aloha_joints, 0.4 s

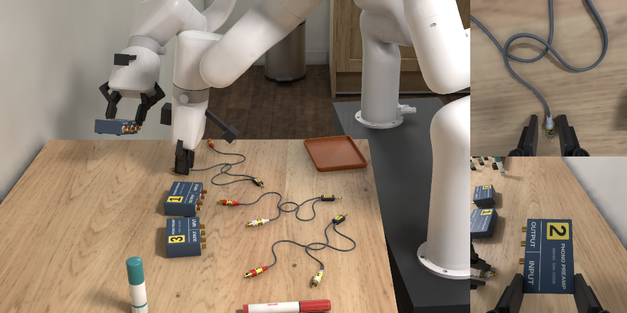R joints 41 35 -33 95 83 56 -110, 680 -45 110, 23 73 -65, 96 -28 2, 59. L joints 55 27 -25 111 14 37 -172, 555 36 29, 15 -4 -99, 25 97 0, 26. Camera 456 1450 718, -1 -90 -44, -100 3 -4
[0.960, 0.467, -0.441, 1.937, 0.240, 0.642, -2.998, 0.29, 0.711, 0.620, -0.574, 1.661, 1.452, 0.983, -1.925, 0.67]

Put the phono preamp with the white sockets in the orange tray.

[0.847, 0.417, -0.320, 1.934, 0.129, 0.665, -2.924, 0.29, 0.710, 0.619, -0.573, 1.662, 1.454, 0.984, -1.927, 0.54]
